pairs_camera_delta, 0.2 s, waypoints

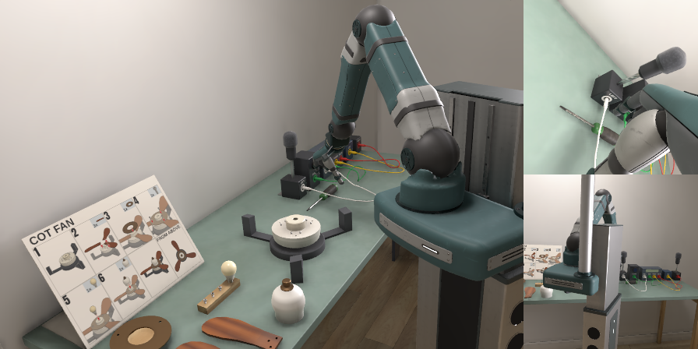R 225 8 1577, 30 83 48, -57 -25 79, 71, tips 15 -12 123, 15 105 124, 7 43 74. Base. Camera 746, -10 -93 -37

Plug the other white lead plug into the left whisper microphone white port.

done
